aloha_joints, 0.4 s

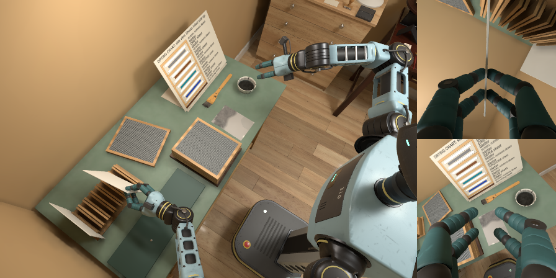R joints 111 80 -94 129 -111 75 -9, 503 -301 1172, 67 -4 -74, -38 -88 -29, 24, tips 18 -20 131, 19 20 131, -19 19 131, -19 -20 132. L joints 80 56 -114 95 -25 -50 56, 662 316 1003, 98 9 -18, -15 91 -38, 0, tips 18 6 130, 19 -7 130, -19 -8 131, -19 5 130. Torso joints 762. Base. Camera 339 361 1853, 22 -39 -89, -83 -56 4
[1.391, 0.985, -1.995, 1.663, -0.442, -0.864, 0.985, 0.00, 0.018, 0.006, 0.130, 0.019, -0.007, 0.130, -0.019, -0.008, 0.131, -0.019, 0.005, 0.130, 1.933, 1.401, -1.640, 2.255, -1.934, 1.311, -0.165, 0.21, 0.018, -0.020, 0.131, 0.019, 0.020, 0.131, -0.019, 0.019, 0.131, -0.019, -0.020, 0.132, 0.762, 0.000, 0.000, 0.000]

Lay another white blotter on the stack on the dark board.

[1.351, 0.867, -1.896, 1.873, -0.237, -1.093, 1.112, 0.00, 0.018, -0.007, 0.124, 0.019, 0.015, 0.118, -0.019, 0.015, 0.118, -0.019, -0.015, 0.118, 1.933, 1.402, -1.641, 2.255, -1.935, 1.310, -0.165, 0.22, 0.018, -0.020, 0.131, 0.019, 0.020, 0.131, -0.019, 0.020, 0.131, -0.019, -0.020, 0.132, 0.762, 0.000, 0.000, 0.000]
